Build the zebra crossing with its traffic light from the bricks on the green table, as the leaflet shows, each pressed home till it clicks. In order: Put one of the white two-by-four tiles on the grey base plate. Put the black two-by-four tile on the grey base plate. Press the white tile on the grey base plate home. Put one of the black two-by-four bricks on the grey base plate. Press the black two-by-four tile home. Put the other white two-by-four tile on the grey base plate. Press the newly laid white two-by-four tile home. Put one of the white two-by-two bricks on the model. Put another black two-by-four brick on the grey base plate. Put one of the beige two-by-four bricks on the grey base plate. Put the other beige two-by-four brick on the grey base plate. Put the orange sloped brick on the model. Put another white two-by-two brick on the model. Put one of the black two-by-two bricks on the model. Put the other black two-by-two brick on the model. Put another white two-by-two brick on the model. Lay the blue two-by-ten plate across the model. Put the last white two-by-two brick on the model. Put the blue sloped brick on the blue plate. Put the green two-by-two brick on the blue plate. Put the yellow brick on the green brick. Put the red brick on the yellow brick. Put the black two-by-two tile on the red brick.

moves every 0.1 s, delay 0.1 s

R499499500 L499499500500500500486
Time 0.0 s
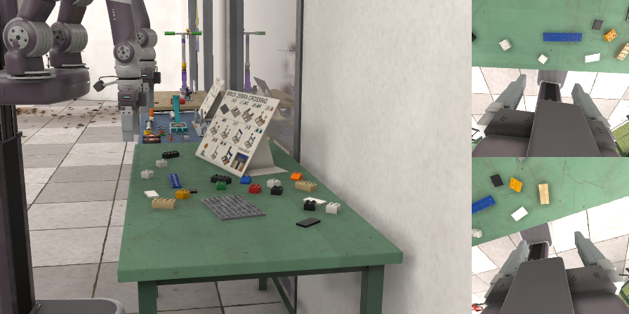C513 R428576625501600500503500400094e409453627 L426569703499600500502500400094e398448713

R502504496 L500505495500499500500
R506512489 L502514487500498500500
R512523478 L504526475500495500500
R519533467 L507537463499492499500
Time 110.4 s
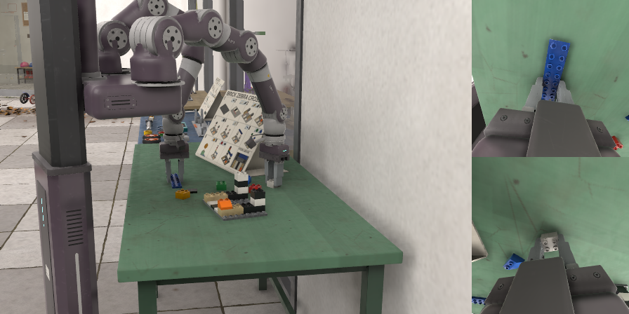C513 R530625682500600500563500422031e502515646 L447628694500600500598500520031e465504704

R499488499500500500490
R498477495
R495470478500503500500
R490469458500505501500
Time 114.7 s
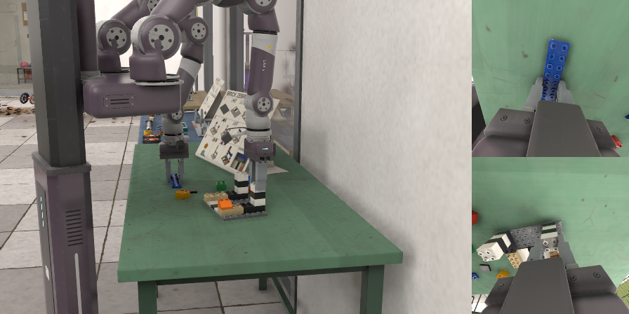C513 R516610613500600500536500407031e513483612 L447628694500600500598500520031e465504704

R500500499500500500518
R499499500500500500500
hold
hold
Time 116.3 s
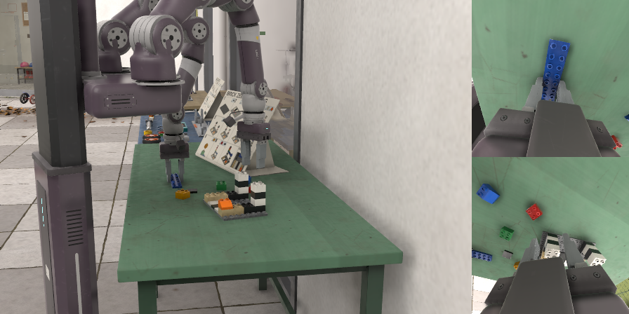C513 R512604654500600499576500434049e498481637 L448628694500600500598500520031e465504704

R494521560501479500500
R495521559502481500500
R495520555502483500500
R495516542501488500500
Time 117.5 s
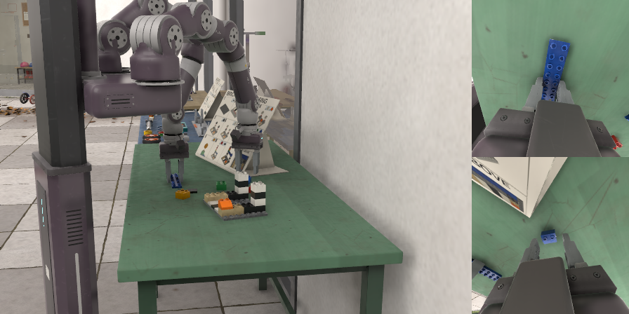C513 R508619694500600500596500472049e489508655 L447628694500600500598500520031e465504704

R496515498
R498514499
R499508499500500500500
R500501499500500500460
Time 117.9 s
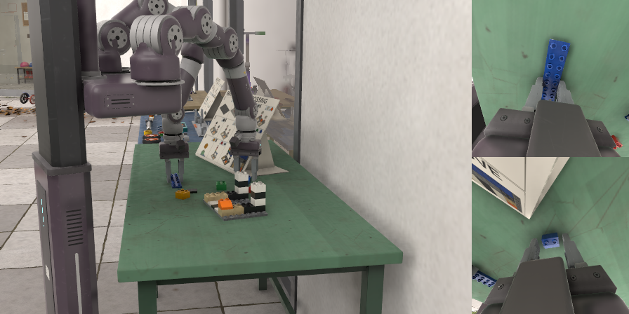C513 R507625694500600500597500474049e488513655 L447628694500600500598500520031e465504704

R500499499500500500460
R500499499500500500460
hold
R500497499
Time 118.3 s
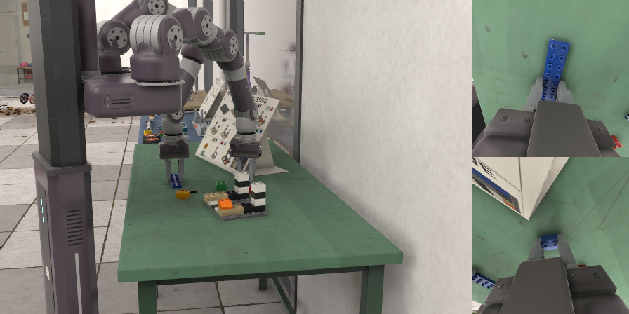C513 R507626694500600500597500474031e488514655 L447628694500600500598500520031e465504704

R500489498
R501479495
R507474479
R513475461
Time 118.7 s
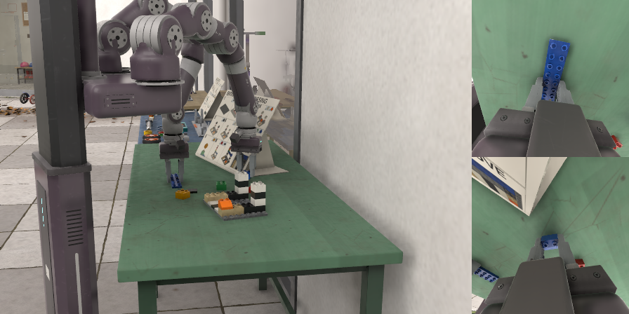C513 R508620692500600501597500474031e489509655 L447628694500600500598500520031e465504704

R517482450 L500499499
R519491444 L500497499
R519497441 L501488499
R519499441 L504477497
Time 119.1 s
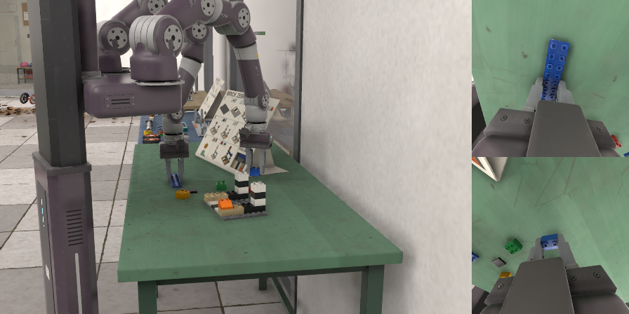C513 R516614670500600501597500474031e497495646 L448627694500600500598500520031e464503704

R519500442 L517470489500498500500
R520500441500500500500 L532467480500495500500
R520500440 L543471472500494501500
R520500441 L550477469499494500500
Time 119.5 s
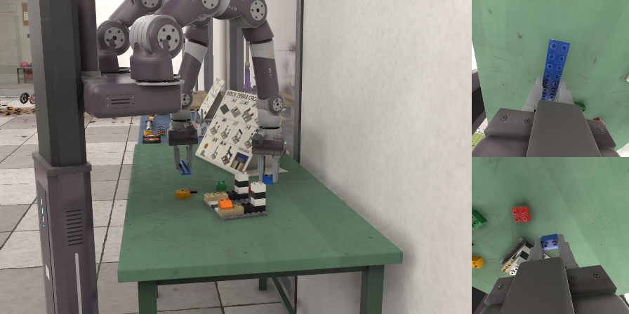C513 R527614642500600501597501474031e510491628 L460613687500600501597500525031e470486689

R520500441 L553481469499493500500
R519501442 L553484469499492500500
R518501445 L553485469499491499500e505490469
R517500449 L553484469499492499500e503494474
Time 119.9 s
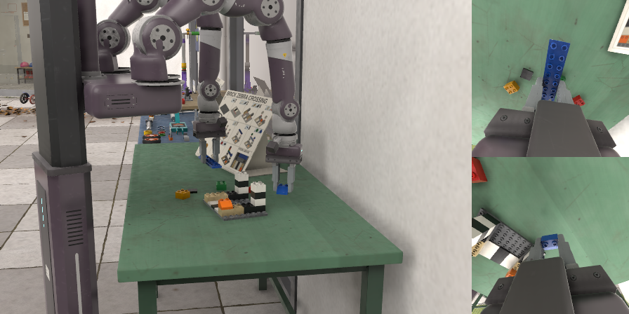C513 R535614620500600501597501474031e517490614 L481607675500600500594500535031e473480676

R513499460 L554484469500492500500
R508499473 L552486469500492500500
R504500487 L550489470499493499500
R501500496 L547492473499494499500
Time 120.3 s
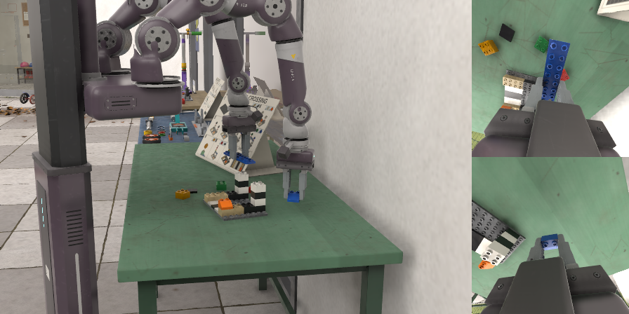C513 R540614604500600501597500474031e521490600 L504601662499600501589500546031e475479665

L535499480499496499500
L521506487499498499500
L509505494
hold
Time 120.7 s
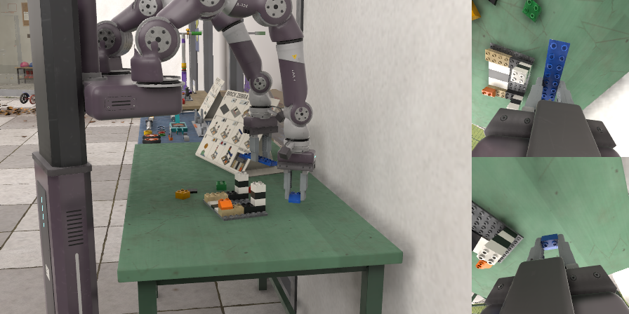C513 R541614604500600500597500474031e522490599 L518601654499600500586500551031e479486659

hold
hold
hold
R499499501 L499500501
L498500502
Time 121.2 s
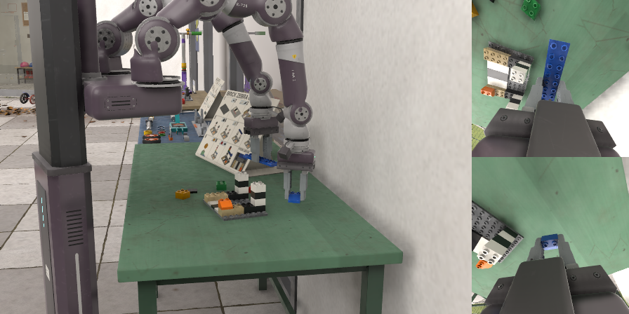C513 R541614604500600500597500474031e522491599 L518601654500600500586500551031e479486659

hold
hold
hold
B497500495
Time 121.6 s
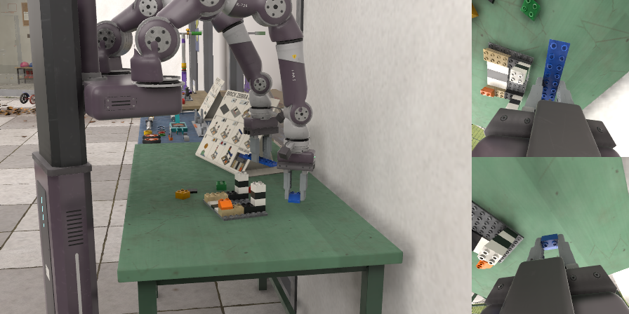C513 R541614604500600500597500474031e522491600 L518602654500600500586500551031e479486659

B488499481
R498498500 B476498463
B469498452
B468499451
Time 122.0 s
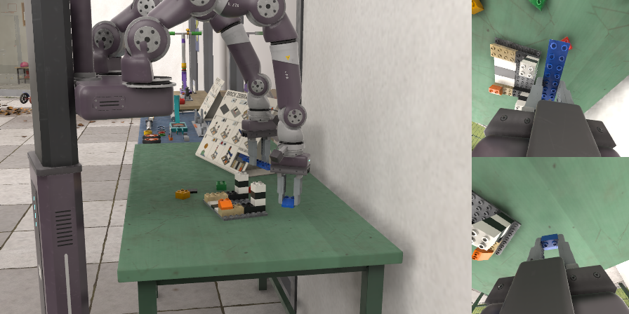C513 R534615591500600500594500467031e516490590 L515602643500600500590501544031e476486653

B475499461
B486499478
hold
hold
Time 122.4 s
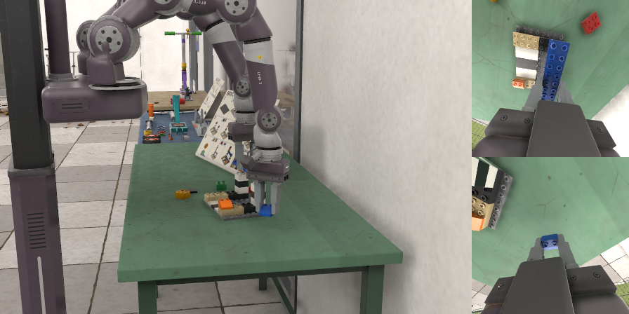C513 R521614574501600501591500458031e502490574 L507601628500600500594499535031e471486640

hold
hold
hold
hold
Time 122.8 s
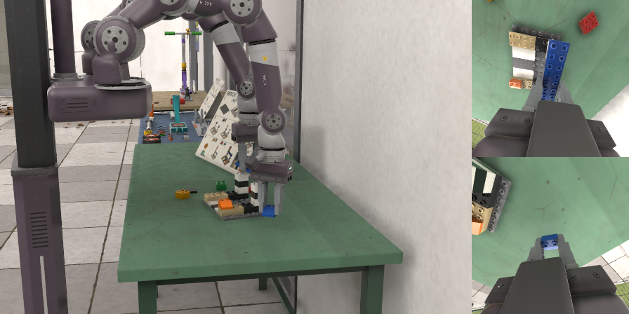C513 R523614575500600500591500458031e503490574 L509602628500600500594500535031e471486640

hold
hold
hold
L499500500
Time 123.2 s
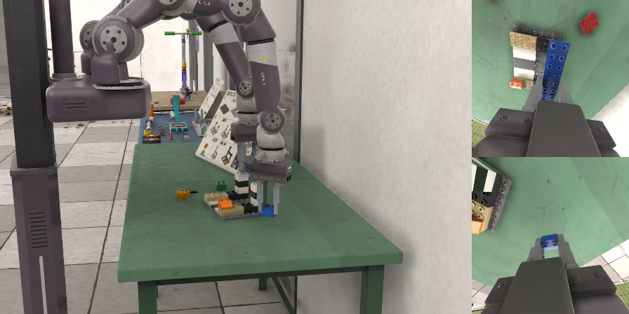C513 R522614575500600500591500458031e503490574 L509602628500600500594500535031e471486640

L499503498
L501508496
L501510497
L499510499
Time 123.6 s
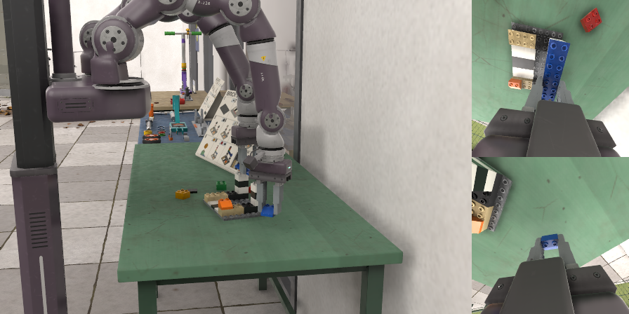C513 R522614575500600500591500458031e503490574 L509605627500600500593500535031e471488640

L499506501
L498503502
L498501502
L498501501
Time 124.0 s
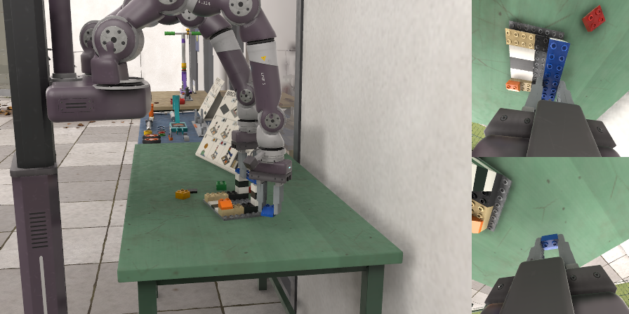C513 R522614575500600500591500458031e503490574 L509607627500600500594500535031e472491639

L498501501
L498501501
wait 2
L498504501
L498507501
L498509501
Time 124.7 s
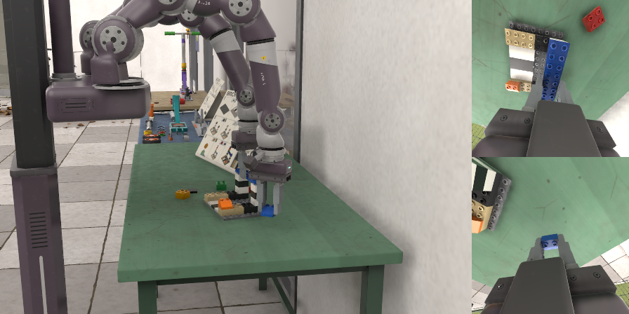C513 R522614575500600500591500458031e503490574 L509607627500600501593500535031e472491639

L498511501
L498510501
L498509501
hold
hold
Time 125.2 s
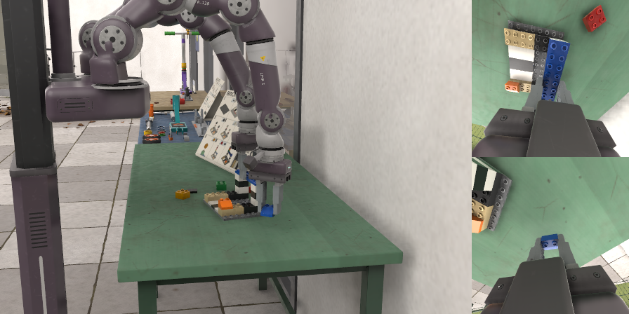C513 R522614575500600500591500458031e503491574 L509608627500600500594500535031e472492639

L498504501
L498500501500500500517
L498499501
hold
hold
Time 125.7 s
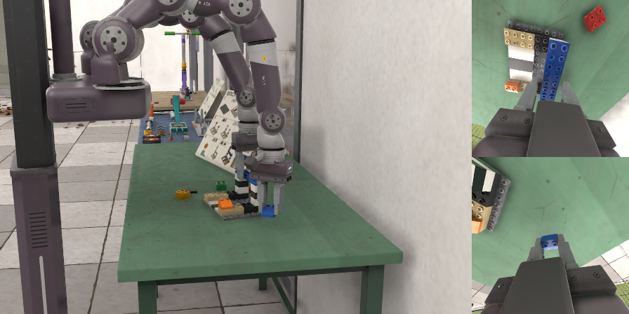C513 R523615575500600500591500458031e503491574 L509608628500600500593500535048e472492639

L498496501
L498487501
R499498501500499500500 L497478505
R498489503500496500500 L489478523500503500500
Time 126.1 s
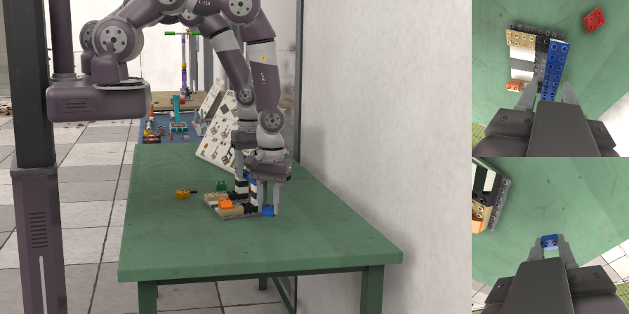C513 R522614575500600500591500458031e503490574 L509606628500600500594500535048e472490639

R497478508500491500500 L480484543500506500500
R496471524500482500500 L475496554500508500500
R494470539500474500500 L474508558500510500500
R492477548500470500500 L474515559501511500500
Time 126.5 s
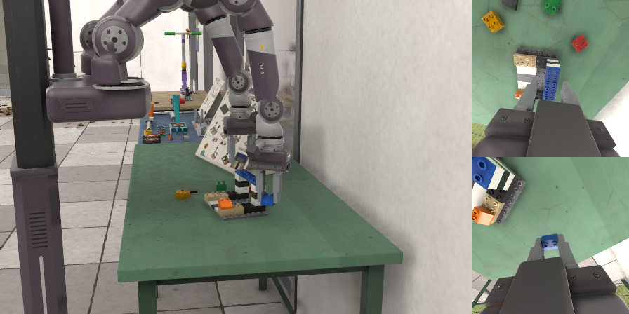C513 R521605582500600500597500478031e498480581 L500600646500600499597500526048e469480654

R491485552500469501500 L474520557501510501500
R490491554501470501500 L476527551501509500500
R491494552501473500500 L480532544501508500500
R493500538501482500500 L486530529501506500500
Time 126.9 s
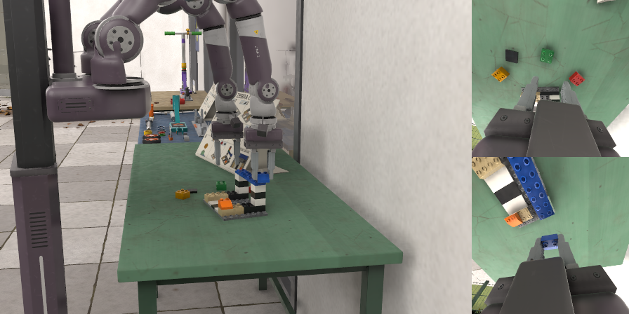C513 R518599602500600499598500518031e494477594 L491608667500600499599500513048e470484666

R496506522501491500500 L493525514501504500500
R498506509501496500500 L497514504
R499502502 L499504500
hold
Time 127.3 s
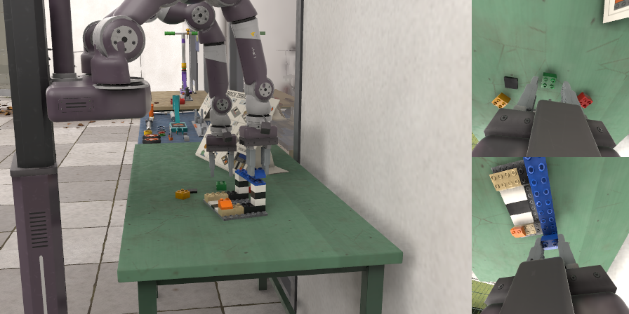C513 R515600614500600500593500536031e492479602 L487619675500600500600500507048e472493673

hold
hold
hold
L500499500
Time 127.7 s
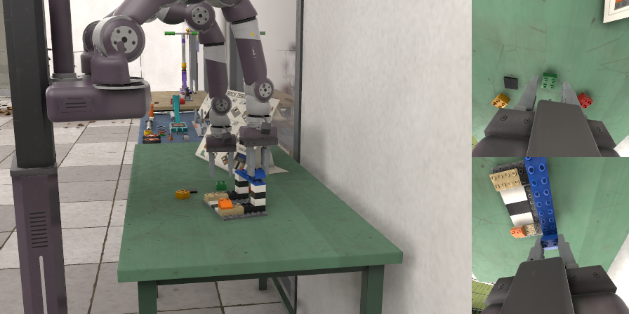C513 R515600614500600500593500536031e492479602 L487619675500600500600500507048e472493673

L500499499
R499499499
hold
hold
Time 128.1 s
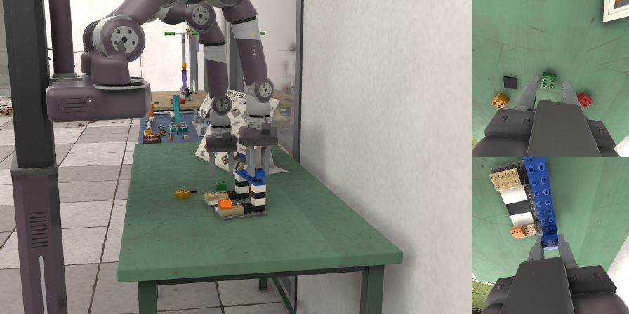C513 R515600614500600500593500536031e492479602 L487619675500600500600500507048e472493673

hold
R499503500 L498506496
R499506501 L498514492500499500500
R499505501 L499517494
R499503501 L499517498
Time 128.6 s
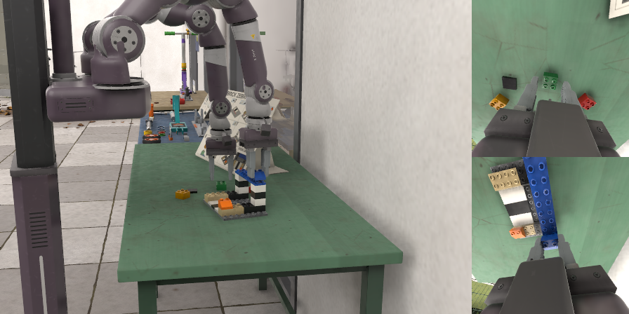C513 R515602614500600500593500536031e493480602 L487622673500600500600500507048e473496671

L499510500
R499501501 L499502500
hold
hold
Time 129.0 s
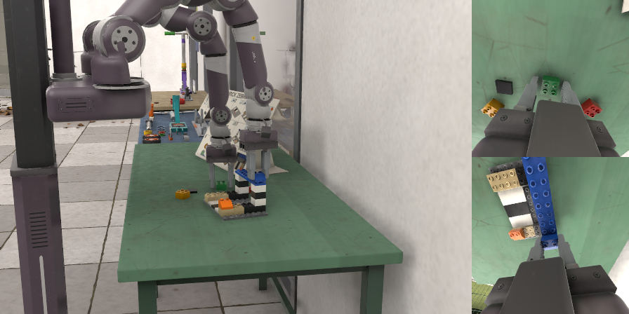C513 R516603615500600500593500536031e493481602 L487627673500600500600500508048e474501671

hold
R499502500 L499500500500500499460
R499505500 L499500500500500499460
R499506500 L499499500500500500460
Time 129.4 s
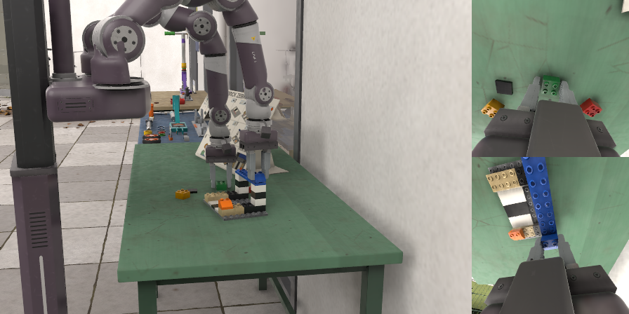C513 R516603615500600500593500536031e493481603 L487627673500600500600500508031e473501671

R499507500
hold
hold
R499507500
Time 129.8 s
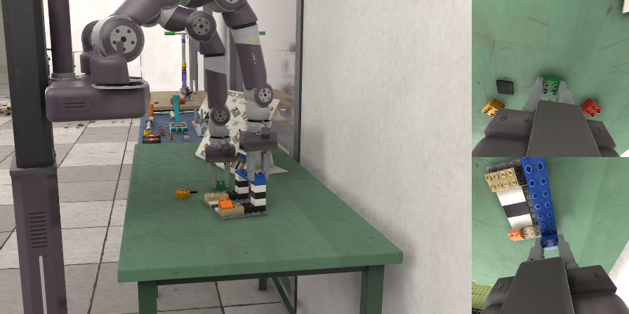C513 R516604615501600500593500536031e493482603 L487627673500600500600500508031e473501671

hold
hold
R498503499
R498500499500500501517
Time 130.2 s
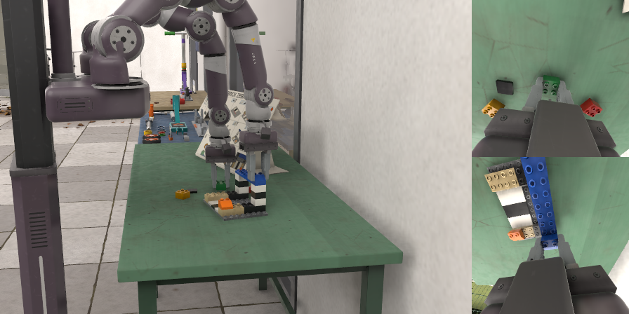C513 R516604615501600500593500536031e493482603 L487627673500600500600500508031e473501671

R498499500
R499499500 L499499499
hold
R499497499 L499497500
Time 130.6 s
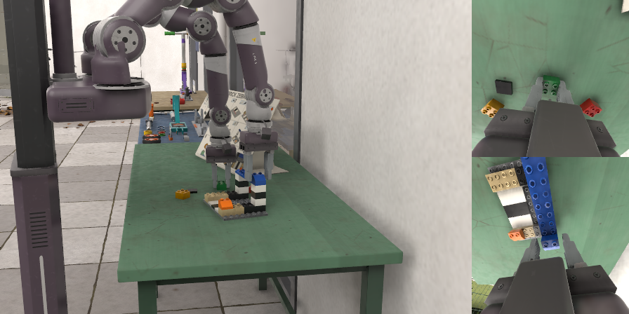C513 R516604615500600500593500536048e493482603 L487627673500600500600500508031e473501671

R499487499 L499486500
R497476496 L500473499500498500500
R489473478 L502457493500495500500
R481479459 L506446484500492500500
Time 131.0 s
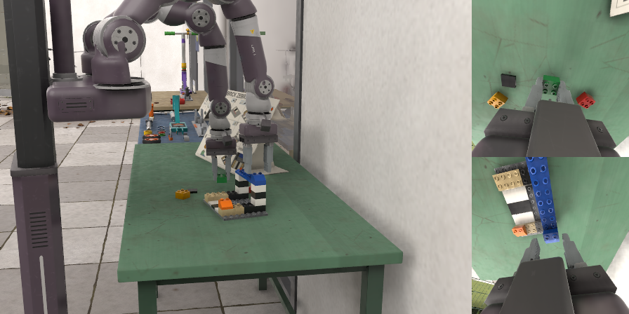C513 R515597613500600500593500536048e492477601 L487619673500600500600500510031e472495671

R477495448 L514450469500489501500
R475514445500500500500 L523463455499488501500
R480534455 L528479447499488501500
R485546469e527540481 L529492447499489500500e501500479
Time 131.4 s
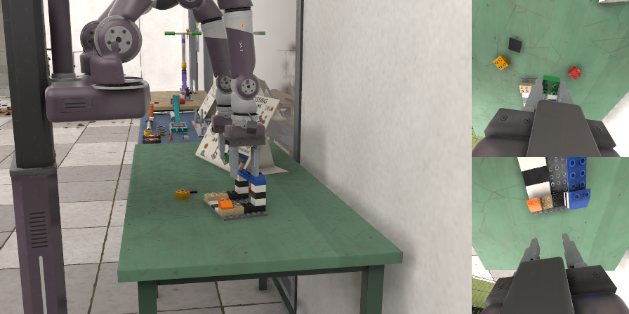C513 R505598590500600500593500536048e491472588 L495600658501600500597499526031e468478661

R491541483e524538490 L521503460499493500500e505513474
R496529494e514529496 L512509475499496500500e506514483
R497515500 L504506488e504509493
R497504501 Le501503498
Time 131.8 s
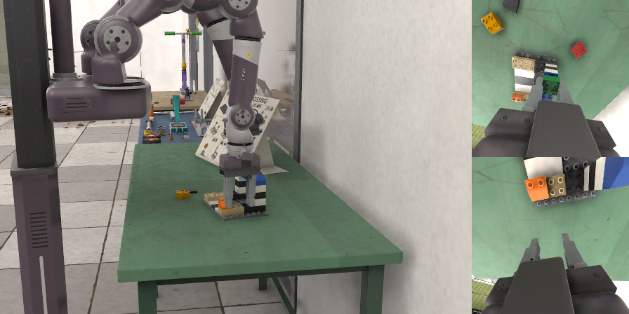C513 R503614584499600500593501536048e500487583 L504601643500600500594500535031e470482649

hold
L499500501
L500501500
L500503500
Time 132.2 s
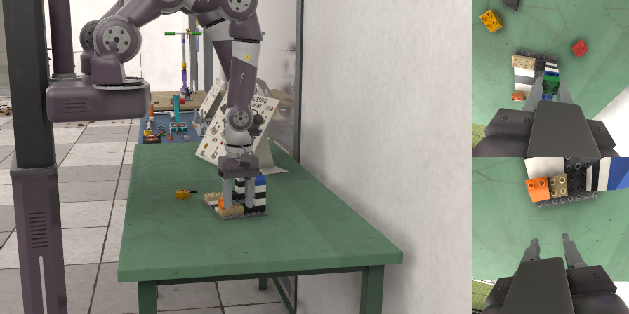C513 R503614584500600500593500536048e501488583 L504601642500600500594500535031e470482649

L500505500
L499505501
L498503501
L498502501
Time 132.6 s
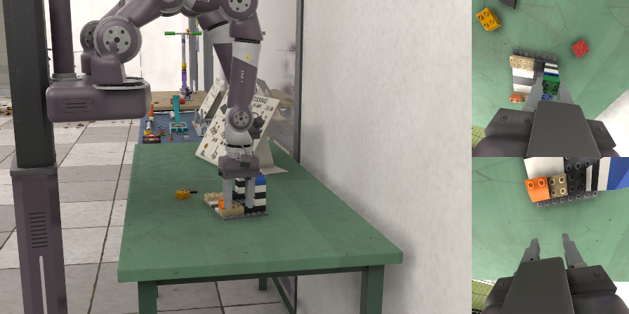C513 R503614584500600500593500536048e501488583 L504603642500600500594500535031e471484649

hold
L499501501
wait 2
L499503501
L499506501
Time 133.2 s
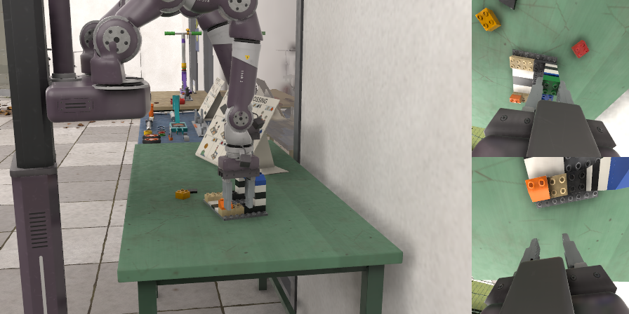C513 R503614584500600500593500536048e501488583 L504604642500600500594500535031e471484649

L498508501
L498510501500500500500
hold
hold
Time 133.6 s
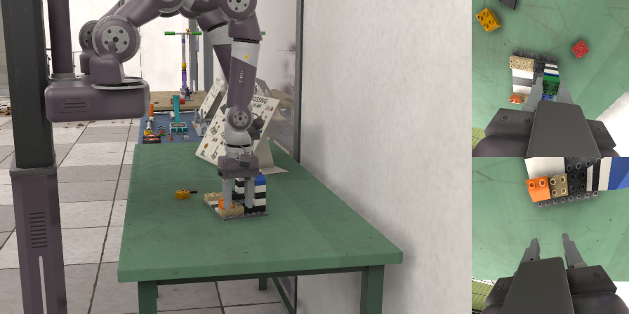C513 R502614584500600500593500536048e501488583 L504604642500600501594500535031e471485648

hold
L498504501
L498499501
L498498502
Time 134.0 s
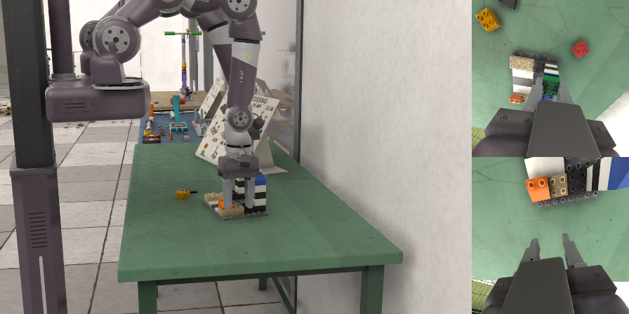C513 R503615584500600500593500536048e501488583 L504604642500600500594500535031e471485649

hold
hold
hold
L499500500
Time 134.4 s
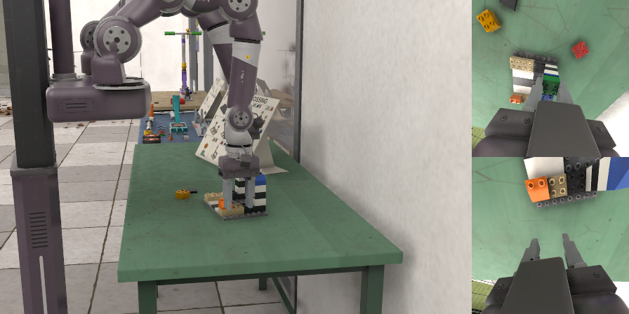C513 R503614584500600500593500536048e501488583 L504604643500600500594500535031e471484649

L499502500
hold
L499501501
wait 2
L499503501
L499505501
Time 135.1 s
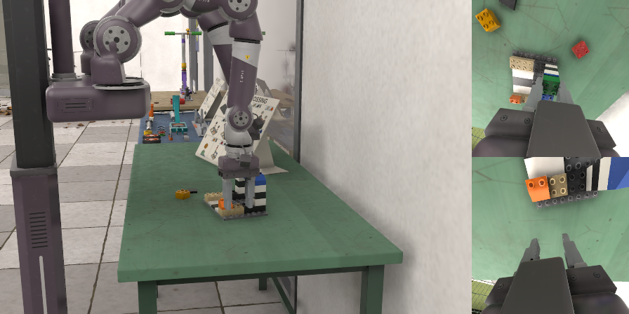C513 R503614584500600500593500536048e501488583 L504604643500600500594500535031e471485649

L499506501
L499507501
L499506501
hold
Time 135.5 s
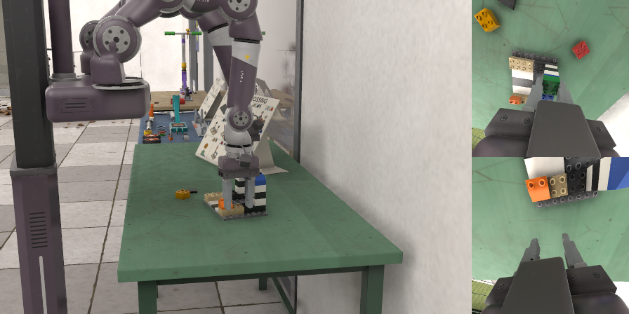C513 R503614584500600500593500536048e501488583 L504605643500600500594500535031e471485649

hold
L499503501
L499500501500500500517
L499499501
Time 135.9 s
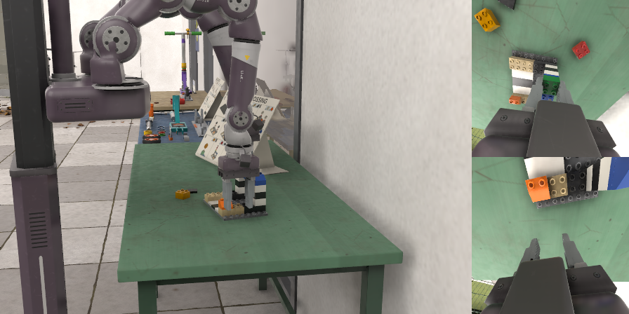C513 R503615584500600500593500536048e501488583 L504605643500600500594500535031e471486649

hold
hold
L498497500
L498487500
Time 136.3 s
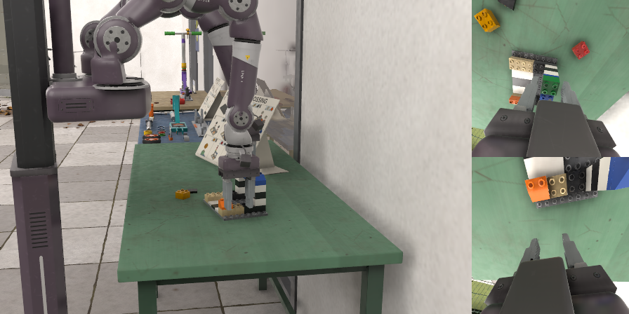C513 R503614584500600500593500536048e501488583 L504605643500600500594500535048e471485649

L494478501500502500500
L475476504500510500500
L455481508500520500500
L443493510500527500500
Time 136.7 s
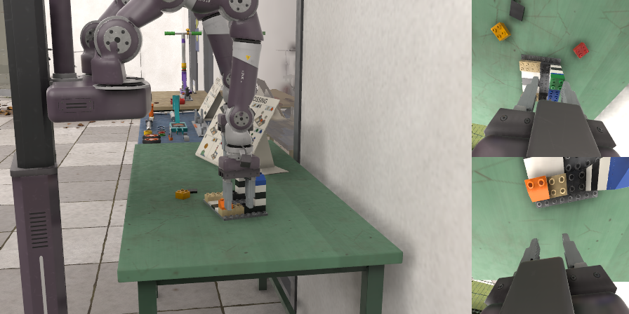C513 R503615584500600500593500536048e501488583 L497596644500600500597500525048e468477649

L439505511501532500500
L440516511501533500500
L444526510500533501500e502517498
L455537508500531501500e512533495
